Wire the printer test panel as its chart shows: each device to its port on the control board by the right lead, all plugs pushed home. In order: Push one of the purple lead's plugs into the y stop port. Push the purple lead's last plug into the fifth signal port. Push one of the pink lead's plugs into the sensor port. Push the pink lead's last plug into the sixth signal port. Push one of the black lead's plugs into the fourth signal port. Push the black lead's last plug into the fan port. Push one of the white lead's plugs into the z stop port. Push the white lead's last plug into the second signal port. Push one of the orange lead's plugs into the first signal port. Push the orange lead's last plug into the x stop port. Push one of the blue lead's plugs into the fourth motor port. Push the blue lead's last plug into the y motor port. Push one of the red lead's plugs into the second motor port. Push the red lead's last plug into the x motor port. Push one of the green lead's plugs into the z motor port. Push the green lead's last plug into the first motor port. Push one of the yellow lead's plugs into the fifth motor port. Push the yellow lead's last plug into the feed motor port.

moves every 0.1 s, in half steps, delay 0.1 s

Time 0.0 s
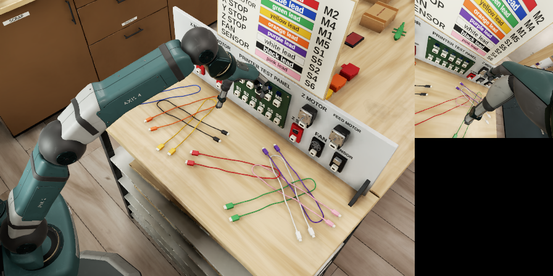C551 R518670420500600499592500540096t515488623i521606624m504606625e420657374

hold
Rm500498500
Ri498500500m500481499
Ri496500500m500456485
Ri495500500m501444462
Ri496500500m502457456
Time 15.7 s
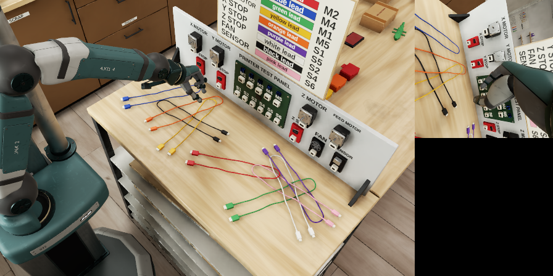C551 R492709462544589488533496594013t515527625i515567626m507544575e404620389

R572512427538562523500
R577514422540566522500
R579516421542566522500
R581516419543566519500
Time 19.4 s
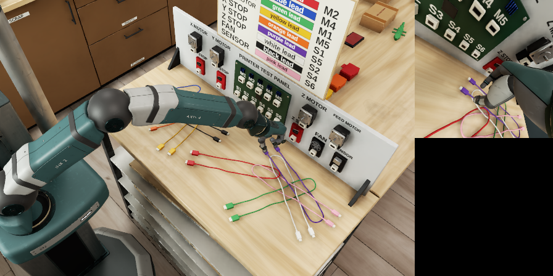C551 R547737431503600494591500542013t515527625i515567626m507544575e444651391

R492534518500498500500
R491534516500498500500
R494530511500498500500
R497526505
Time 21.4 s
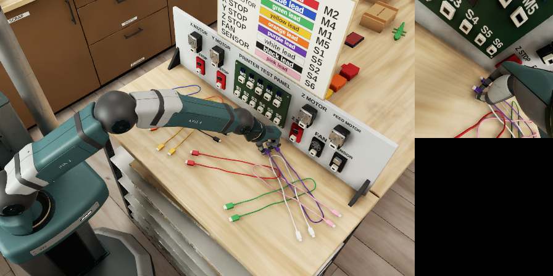C551 R546748435504600494590499544000t515536624i516559626m506544574e446655394

Rm500500497
Rm500500497
Rt501511497m500500497
R497506497
R495492497m500500497
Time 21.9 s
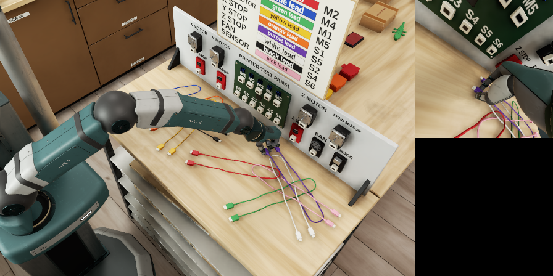C551 R546748435504600494590499544000t515537624i516558626m507544569e446655394

R491476496498500502500
R481456498498498502500
R464446502t502511496m500500497
R440458507500494500500
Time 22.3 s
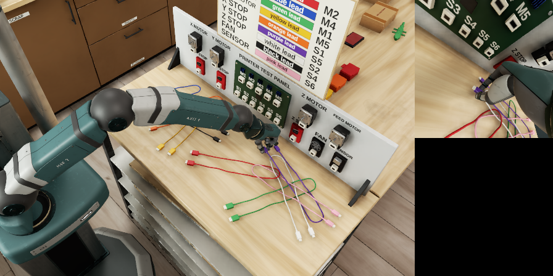C551 R544743434503600494590501545000t515536625i516558626m507544566e444652393

R424482510500494500500
R430516509498494502500m500501498
R448540505498496502500
R470544504
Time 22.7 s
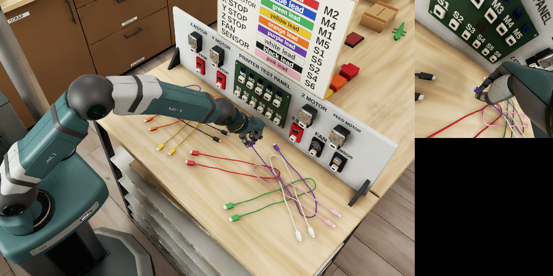C551 R532738436503600494588500547000t515536624i516558626m507544564e435641392

R484534503500498500500
R494528501
R498524500
R500514500
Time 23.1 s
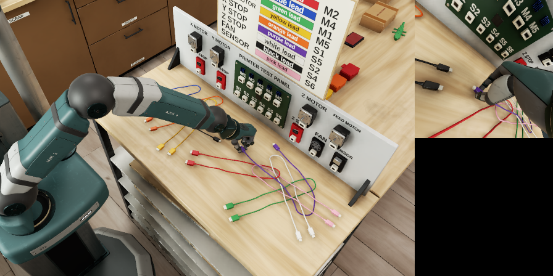C551 R526746436503600493587501549000t515536624i516558626m507545563e436642393

R498510500
hold
hold
R502512500505510505500t501510497i501492497
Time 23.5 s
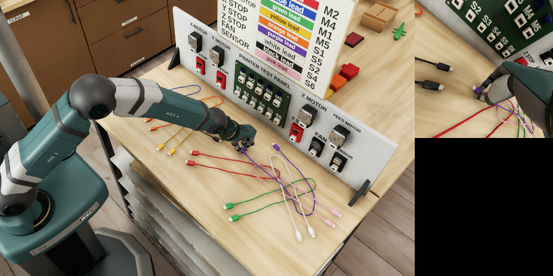C551 R526748436504600494587500549001t515536624i516557626m507545563e436643393

R506512501514522507500t501509498i501493498
R508514500521532510500t501508498i501495499m500500501
R512514499523536511500t503508498
R514514499526538509500i500496499m500499502
